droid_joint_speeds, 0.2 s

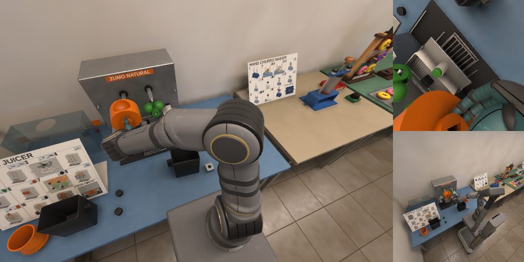R joints 9 13 59 118 -82 44 -77, 487 236 336, 100 2 -1, -1 1 -100, 32, tips 13 17 104, 17 61 105, 3 62 105. Torso joints 576. Base. Camera 11 132 784, 60 -23 -77, -36 -93 0

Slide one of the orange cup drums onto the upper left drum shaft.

[-0.24, 0.28, -0.12, -0.17, -0.24, 0.42, 0.20, 0.78, 0.000, 0.000, 0.000, 0.000, 0.000, 0.000, 0.000, 0.000, 0.000, 0.000, 0.000, 0.000, 0.00]
